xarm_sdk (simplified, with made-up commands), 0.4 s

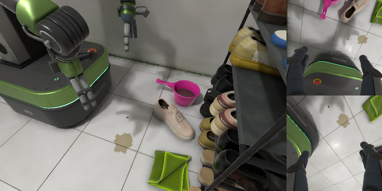R 353 -218 321, 1 0 -100, 87 -49 0, 126, tips 0 -75 146, 12 74 147, -12 74 147. L 396 109 367, 5 -3 -100, 21 -98 4, 126, tips 0 75 145, 12 -74 147, -12 -74 147. Camera 673 -497 673, -23 68 -70, 94 34 2
right.set_servo_cartesian([353.1, -218.1, 320.9, 179.8, -0.3, 60.9])
right.set_gripper_position(850)
right.move_thumb(0.0, -74.8, 145.6)
right.move_index(11.5, 73.6, 146.8)
right.move_middle(-11.5, 73.6, 146.8)
left.set_servo_cartesian([395.7, 109.4, 367.0, 177.8, -2.2, 12.4])
left.set_gripper_position(850)
left.move_thumb(0.0, 75.2, 145.4)
left.move_index(11.5, -74.1, 146.5)
left.move_middle(-11.5, -74.1, 146.5)

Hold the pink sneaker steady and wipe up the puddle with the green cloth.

right.set_servo_cartesian([371.3, -216.8, 326.5, 177.9, -0.7, 54.9])
right.set_gripper_position(739)
right.move_thumb(0.0, -62.7, 145.6)
right.move_index(11.5, 61.4, 146.8)
right.move_middle(-11.5, 61.4, 146.8)
left.set_servo_cartesian([403.1, 107.1, 370.6, 177.3, -3.0, 10.4])
left.set_gripper_position(824)
left.move_thumb(0.0, 70.2, 145.4)
left.move_index(11.5, -69.1, 146.5)
left.move_middle(-11.5, -69.1, 146.5)
